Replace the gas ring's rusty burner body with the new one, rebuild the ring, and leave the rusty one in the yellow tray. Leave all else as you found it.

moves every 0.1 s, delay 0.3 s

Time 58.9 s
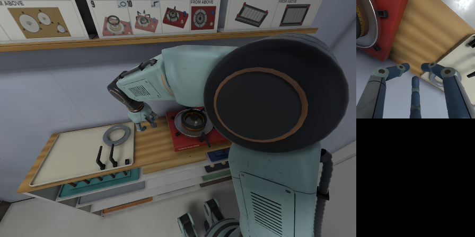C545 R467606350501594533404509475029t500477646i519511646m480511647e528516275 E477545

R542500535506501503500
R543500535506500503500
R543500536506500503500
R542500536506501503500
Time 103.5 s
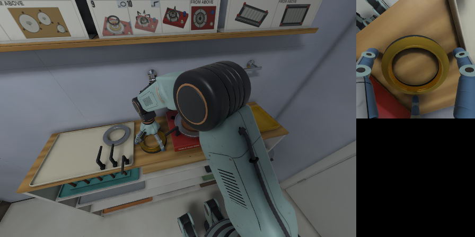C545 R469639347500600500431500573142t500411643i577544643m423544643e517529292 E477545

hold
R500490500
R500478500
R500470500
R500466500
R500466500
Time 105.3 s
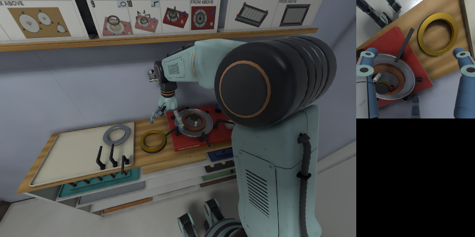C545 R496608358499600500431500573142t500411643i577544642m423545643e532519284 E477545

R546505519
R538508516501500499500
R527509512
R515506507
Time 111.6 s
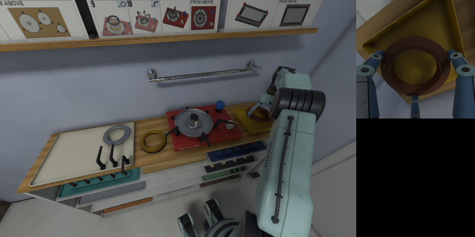C545 R633629390500600500430500572137t500423647i567538647m434536647e588556316 E477545

R497516498
R499514500
R500510500t500517504i477484505m523485504
R500505500
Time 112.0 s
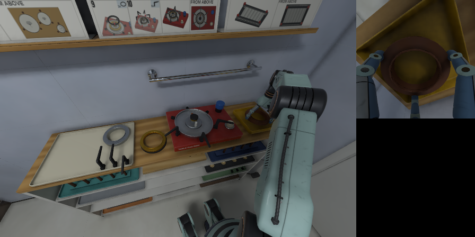C545 R632634388501600500432500573137t500423647i567538647m434536647e587554316 E477545

hold
Rt500520504i478485504
hold
R500499500500500500500
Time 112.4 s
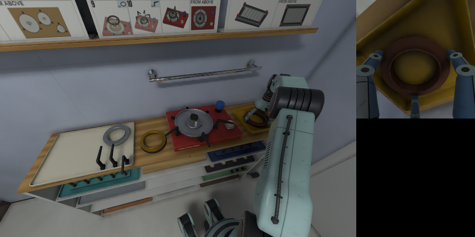C545 R632638388501600500432501573137t500422647i567537647m434535647e587555317 E477545

hold
Rt500518504
hold
Ri479486504m522487504
R500500500t500508502i490493503m510494503
Rt500499500i500501500m499500500
Rt500498500i502501500m498501500
Rt500496500i503502500m497502500
Rt500493498i507504497m493505498
Rt500494497i506504497m494505497
Rt500497498i503503498m496504498
hold
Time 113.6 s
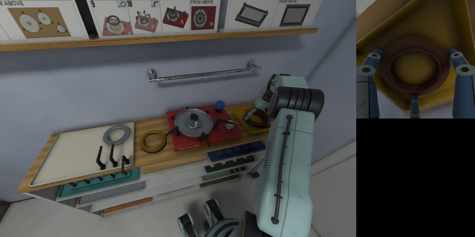C545 R632638388501600500431501573142t500417647i571539647m430537647e587555317 E477545

Ri500501500m499502499
hold
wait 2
R500493500
R500481499t500501500
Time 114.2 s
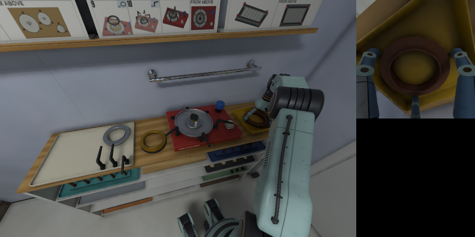C545 R632638388501600500431501573142t500413644i575543644m425543644e587555317 E477545

R491472497t500498498i502502498m498501498
R476470496500501500500
R463470494t500498499m498501499
R458471492499501500500
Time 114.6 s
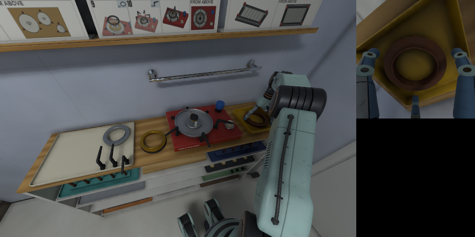C545 R632633388501600500432501573142t500413644i575543644m425543644e586554316 E477545

R455472491499501501500
R454472491500501501500
R454473492500501500500
R453475492499502500500
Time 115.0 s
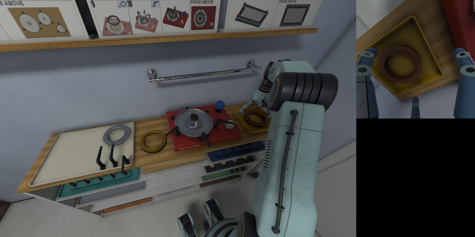C545 R618622386501600500432501574142t500411642i577545643m423544642e577541311 E477545

R451482491
R449490490499501501500
R447495490500501501500
R447498490500501501500
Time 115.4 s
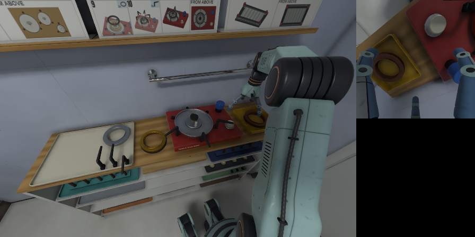C545 R595610382502600500434501575142t500411643i577545642m423544643e565530303 E477545

R447499490500502501500
R447500490
R448500490499501500500
R447500490499501500500
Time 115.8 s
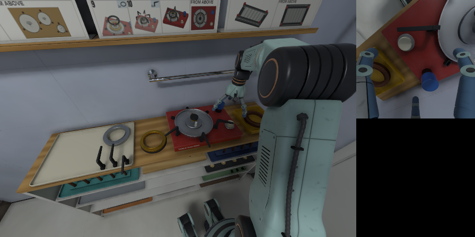C545 R572608378501600500436500577142t500411643i577545642m423544643e555524296 E477545

R447499491500501501500
R448500490500501501500
R448500489500502501500
R446500488
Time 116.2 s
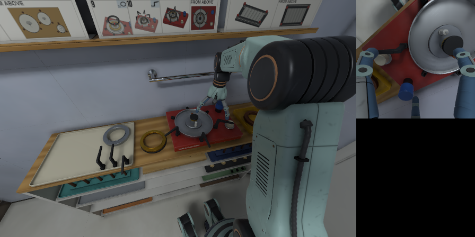C545 R549608373502600500437501578142t500411643i577545642m423544643e548520291 E477545

R447500488500501501500
R449500488500501500500
R448500488499502500500
R447501487
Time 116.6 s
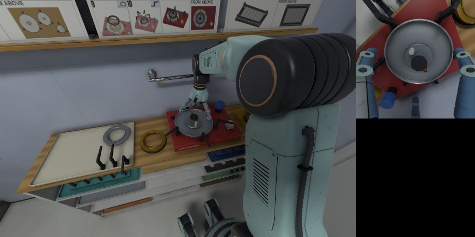C545 R526608369501600501439500579142t500411643i577545642m423544643e541519287 E477545

R448501487500501501500
R447500487
R448500488500501501500
R447502488500502501500
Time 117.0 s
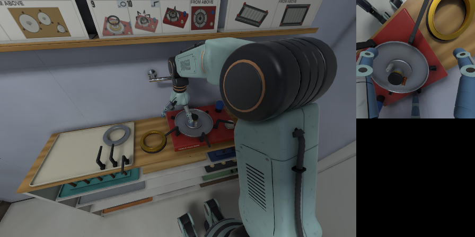C545 R503608363502600500441501581142t500411643i577545642m423544643e535520287 E477545

R448505489
R449511492500501501500
R449514494500501501500
R449516495500501501500
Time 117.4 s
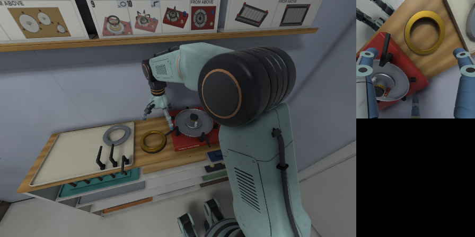C545 R480608358501600500443500582142t500411643i577545642m423544643e527523288 E477545

R449516495500501501500
R449516495500501501500
R456513496500501501500
R466510497
